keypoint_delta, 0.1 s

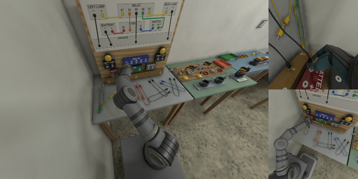R -175 539 639, -17 75 64, -97 0 -26, 1, tips 13 30 104, 14 49 106, 6 38 54. Base. Head -15 48. Camera 669, 0 74 67, 100 0 0

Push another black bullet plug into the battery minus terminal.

R499500502495501498504501500t501505498i500495498 B500500500 E500500
